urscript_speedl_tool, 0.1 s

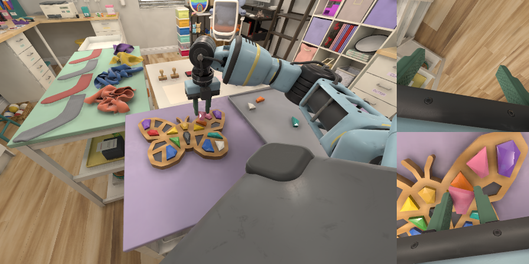R 13 351 454, 0 100 0, 96 0 28, 34. L -433 145 -108, 0 100 0, -73 0 -68, 110. Base. Head -43 46. Camera 431, 0 72 70, 100 0 0

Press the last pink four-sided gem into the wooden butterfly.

speedl(in_tool([0.072, -0.266, -0.002, -0.05, 0.00, 0.20]), a=5) # right
rq_move(200) # right
speedl(in_tool([0.000, 0.000, 0.000, 0.00, 0.00, 0.00]), a=5) # left
rq_move(0) # left
set_base([0.000, 0.000, 0.00])
set_head([0.00, 0.00])
